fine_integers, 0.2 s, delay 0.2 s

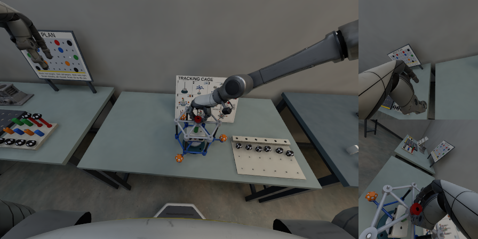R 524 -76 1028, 0 0 -100, 40 92 0, 27, tips 15 29 134, 26 73 135, 6 72 135, -11 47 61. L 503 418 1312, 0 0 -100, -87 -49 0, 35, tips 13 -16 134, 16 -87 136, 7 -47 80, -11 -43 71. Base. Camera 132 4 1485, 64 2 -77, 3 -100 0
52396,-7615,102764,-6429,-30704,-33,2740,1500,2861,13357,2591,7251,13477,625,7191,13484,-1073,4662,6051,50286,41809,131160,-27131,15815,-4,3483,1288,-1561,13368,1580,-8655,13552,685,-4672,7983,-1106,-4337,7102,0,0,0

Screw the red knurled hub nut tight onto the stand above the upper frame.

52371,-7620,102767,-6879,-30653,-84,1270,1452,4522,12905,2462,6497,13305,676,6450,13238,-1072,4669,6053,50304,41815,131170,-27130,15817,-16,3494,1299,-1532,13371,1628,-8705,13552,687,-4679,7967,-1106,-4357,7068,-7,19,-1
